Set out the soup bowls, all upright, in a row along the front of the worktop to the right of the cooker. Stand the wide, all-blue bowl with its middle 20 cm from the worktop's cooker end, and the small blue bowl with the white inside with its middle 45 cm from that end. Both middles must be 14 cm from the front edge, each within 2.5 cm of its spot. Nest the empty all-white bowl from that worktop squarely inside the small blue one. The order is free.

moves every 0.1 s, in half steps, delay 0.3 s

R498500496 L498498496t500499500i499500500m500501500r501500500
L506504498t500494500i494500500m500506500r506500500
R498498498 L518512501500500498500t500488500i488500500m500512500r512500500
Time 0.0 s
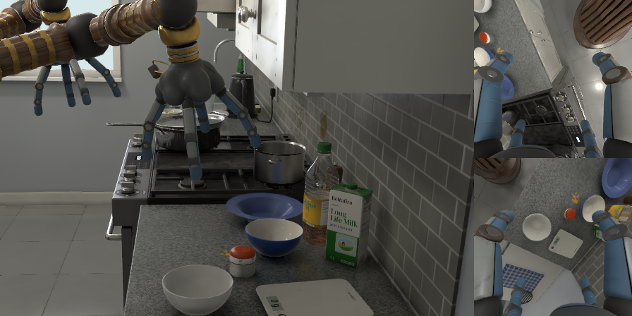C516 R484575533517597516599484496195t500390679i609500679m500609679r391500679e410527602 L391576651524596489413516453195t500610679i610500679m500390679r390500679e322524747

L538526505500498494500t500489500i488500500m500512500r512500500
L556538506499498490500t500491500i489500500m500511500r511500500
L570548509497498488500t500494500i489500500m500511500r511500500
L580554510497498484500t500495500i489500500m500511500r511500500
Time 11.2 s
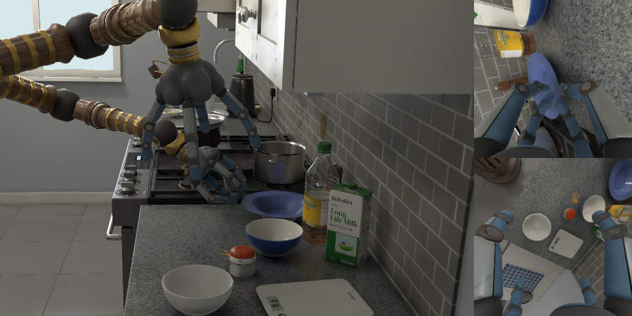C516 R484575533516597516599484496195t500390679i609500679m500609679r391500679e410527602 L503644662579559484445557439026t500524679i522500679m500478679r478500679e357594725

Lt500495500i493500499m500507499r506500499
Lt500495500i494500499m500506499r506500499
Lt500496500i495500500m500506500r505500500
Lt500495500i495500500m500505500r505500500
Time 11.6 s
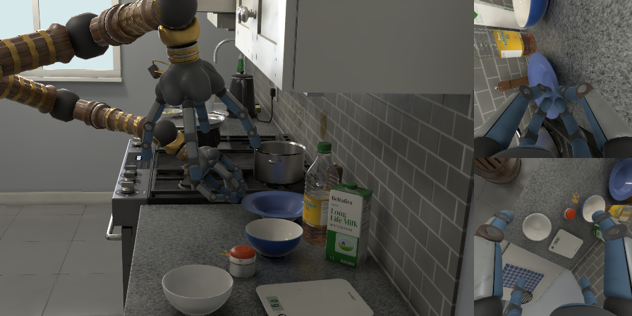C516 R484575533516597516599484496195t500390679i609500679m500609679r391500679e410527602 L503644661579559484445557439012t500518679i514500679m500486679r485500679e357594725

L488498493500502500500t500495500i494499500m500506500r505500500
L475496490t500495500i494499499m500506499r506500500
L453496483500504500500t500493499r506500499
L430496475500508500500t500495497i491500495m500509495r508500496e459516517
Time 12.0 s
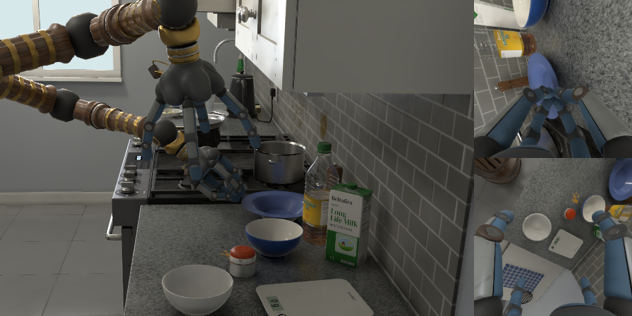C516 R484575533516597516599484496195t500390679i609500679m500609679r391500679e410527602 L502644661579559483444557440005t500513680i512501681m500489681r488500680e356594726

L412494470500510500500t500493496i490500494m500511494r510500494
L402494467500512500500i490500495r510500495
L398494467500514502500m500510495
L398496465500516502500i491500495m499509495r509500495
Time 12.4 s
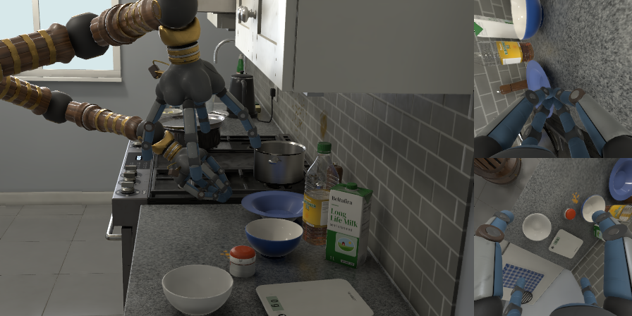C516 R484575533516597516599484496195t500390679i609500679m500609679r391500679e410527602 L491643657578559480442557442003t500512680i511500681m500489681r489500681e350596729

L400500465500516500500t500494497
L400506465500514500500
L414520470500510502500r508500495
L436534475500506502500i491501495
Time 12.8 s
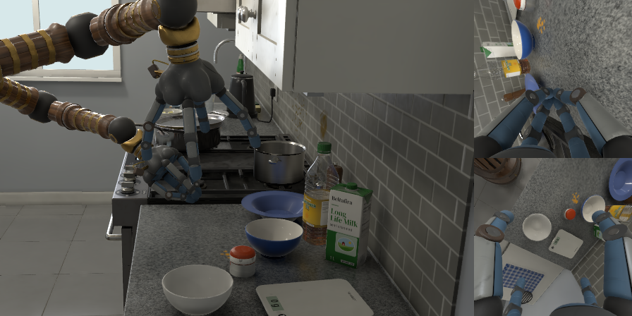C516 R484575533516597516599484496195t500390679i609500679m500609679r391500679e410527602 L466642649576559471436558449003t500512680i511501681m500489681r489500681e332598736

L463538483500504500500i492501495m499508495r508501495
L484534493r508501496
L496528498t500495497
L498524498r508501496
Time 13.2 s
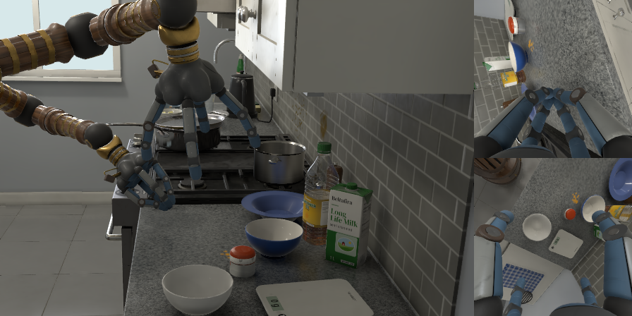C516 R484574533516597516599484496195t500390679i609500679m500609679r391500679e410527602 L451649644574558468434558452003t500512680i511501681m500490681r489501680e321603736

L498514498t500499498i497500497m500503497r504501497
Lt500510499i509500499m500491499r491501499
Lt500517500i521500499m500475502r479501499
Lt500519499i522500499m500478499r478501499
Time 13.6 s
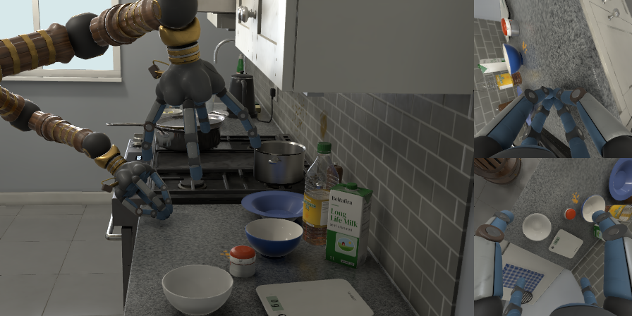C516 R484575533516597516599484496195t500390679i609500679m500609679r391500679e410527602 L451654644574558467434558452004t500513680i511501680m500489680r489501680e320606735

Lt500513500r484500500
Li508500500r493499500
Lt500501500i502500501m500498500
hold
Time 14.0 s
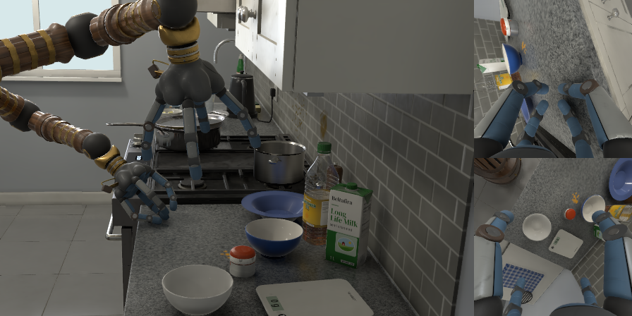C516 R484575533516597516599484496195t500390679i609500679m500609679r391500679e410527602 L451654644574559467434557452044t500532679i531501678m500469679r469502679e320606735

hold
L508496503t500505500i504499500m500496500r495499500
L521492512500498500500t500510500i510499500m500491500r490499500
L537486521500494502500t500511500i511499500m500489500r489499500
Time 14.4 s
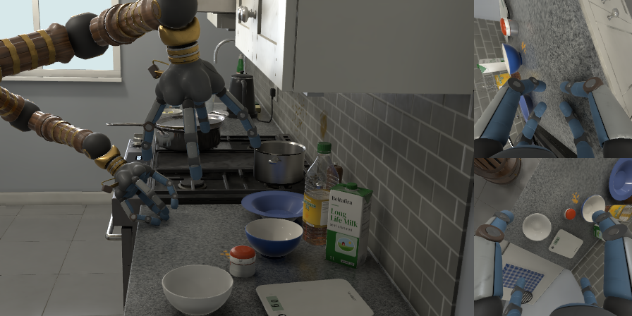C516 R484575533516597516599484496195t500390679i609500679m500609679r391500679e410527602 L451654644574559467433557452047t500533679i533501679m500466679r467501679e320606735

L548482527500492502500
L562478534502490500500
L569474541502488500500
L573472543500486500500
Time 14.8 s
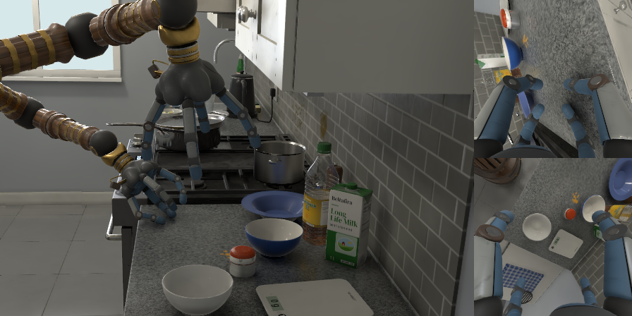C516 R484575533517597516599484496195t500390679i609500679m500609679r391500679e410527602 L459652649575559470435557450068t500544679i543500679m500457679r457500679e326602736

L573472543500484498500
L573472543500484498500
L571474543500484498500
L563476539500488498500
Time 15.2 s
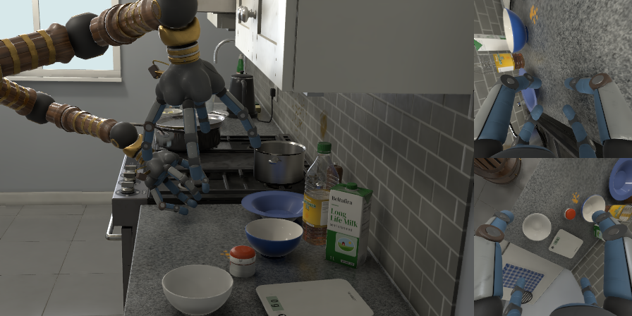C516 R484575533517597516599484496195t500390679i609500679m500609679r391500679e410527602 L475646659577560478440556443070t500545679i545500679m500455679r455500679e336598735

L552480532502492498500
L537484521502494498500
L521490512500496498500
L508494505
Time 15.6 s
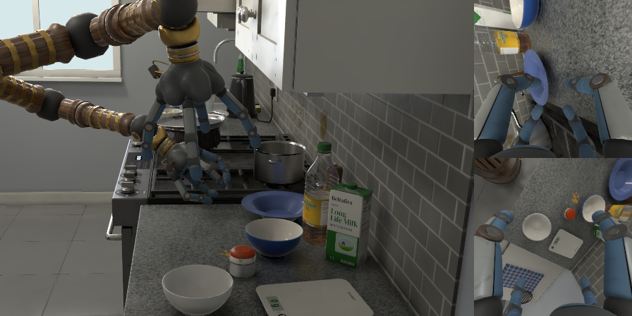C516 R484575533517597516599484496195t500390679i609500679m500609679r391500679e410527602 L490642669579559485445557439070t500545679i545500679m500455679r455500679e345594733

L500496500
hold
hold
hold
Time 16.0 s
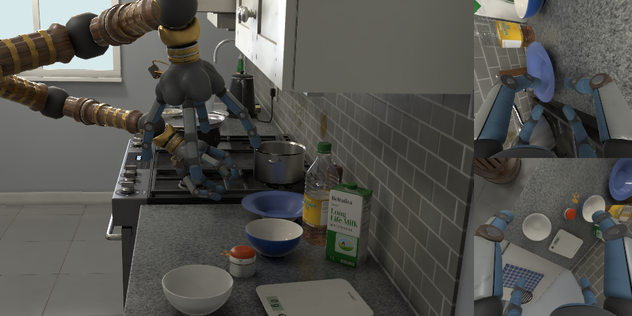C516 R484575533517597516599484496195t500390679i609500679m500609679r391500679e410527602 L493640670580559486447557438070t500545679i545500679m500455679r455500679e346593732

hold
L508508495t500495500i494500500m500505500r505500500
L523520494
L535532492t500495500i494500500m500505500
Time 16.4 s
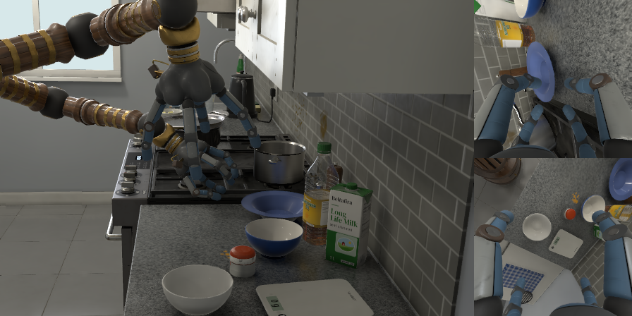C516 R484575533516597516599484496195t500390679i609500679m500609679r391500679e410527602 L493640670580559486447557438070t500545679i545500679m500455679r455500679e346593732

L543536489t500499500i498500500m500501500r501500500
L549532487t500493498i489500496m500510496r510500497
L551524488t500498500i497500500m500503500r502500500
L543518489t500496500i496500500m500507500r506500500
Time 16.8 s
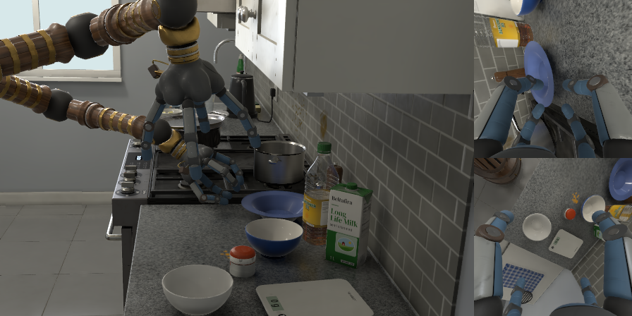C516 R484575533517597516599484496195t500390679i609500679m500609679r391500679e410527602 L499646670580559486447557438060t500539679i539500679m500460679r460500679e350595729

L533514492t500498501i498500502m500501502r502500502
L527510492t500496501i496500501m500504501r503500501
L521508493t500496500i496500500m500504500r504500500
L510504495t500499500i496500499m500503499r503500499
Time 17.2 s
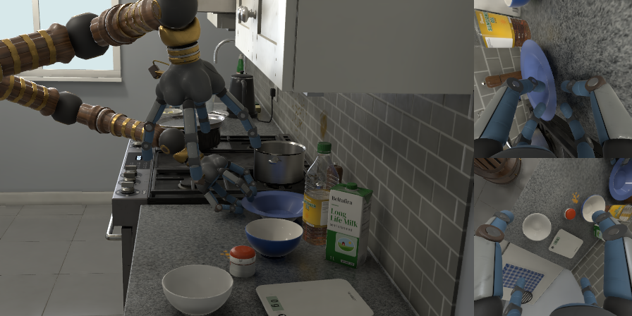C516 R484575533516597516599484496195t500390679i609500679m500609679r391500679e410527602 L511652667580559486447557438049t500535678i533500679m500466679r466500679e361596722

L502500498t500491496i486500494m500514494r514500494
Lt500498500i500501500m500501500r502500500
Lt500496499i495500498m500505498r505500498
Lt500502502i503500503m500496503r496500503
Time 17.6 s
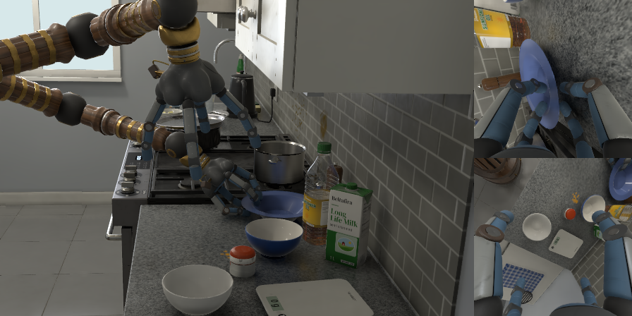C516 R484575533516597516599484496195t500390679i609500679m500609679r391500679e410527602 L514654667580559486447557438039t500531678i527500678m500472677r471500678e364596719

Lt500497501i498500502m500501502r501500502
hold
Lt500496500i495500500m500504500r504500500
Lt500495500i494500500m500505500r505500500
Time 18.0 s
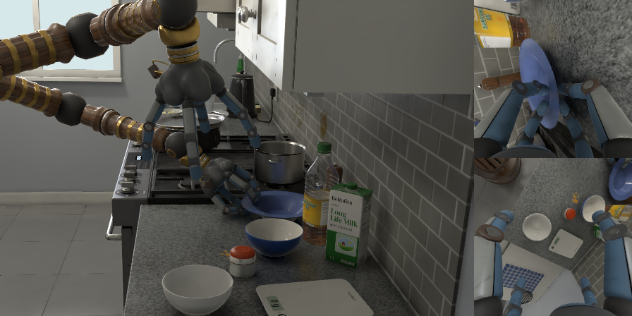C516 R484575533516597516599484496195t500390679i609500679m500609679r391500679e410527602 L514654667580559486447557438035t500528678i525500678m500473678r473500678e364596719

Lt500495500i494500500m500505500r505500500
Lt500495500i494500500m500505500r505500500
Lt500495500i499500499m500505500r505500500
Lt500495500m500505500r505500500
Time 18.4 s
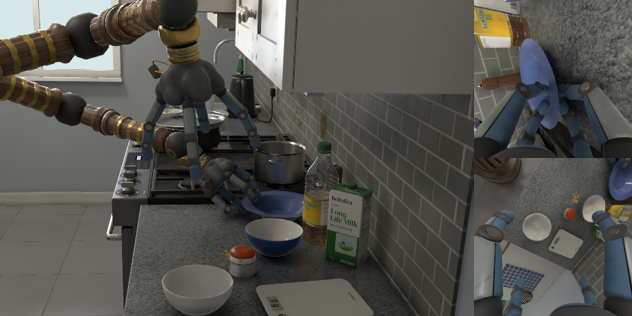C516 R484575533516597516599484496195t500390679i609500679m500609679r391500679e410527602 L514654667580559486447557438026t500523679i521500679m500477679r477500679e364596719

Lt500495500m500506500r505500500
Lt500495500m500501500r506500500
Lt500495500r506500500
Lt500495500m500500499r506500500
